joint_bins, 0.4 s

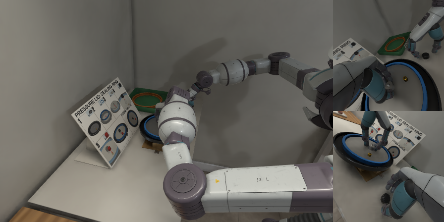R joints 104 78 -92 105 82 -40 3, 698 -433 37, 0 0 -100, 90 43 0, 50, tips 22 23 153, 34 93 154, 9 93 155. L joints 98 14 -77 93 47 -70 43, 751 -212 91, 1 -2 -100, -82 57 -2, 20, tips 21 -37 153, 34 -79 155, 8 -75 154. Torso joints 442. Camera 485 671 730, 24 -82 -52, -95 -31 5

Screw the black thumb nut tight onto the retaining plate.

129 126 120 125 126 135 129 107 128 128 128 128 128 128 128 128 128 128 128 128 128 127 127 130 57 128 132 128 128 123 128 128 123 128 128
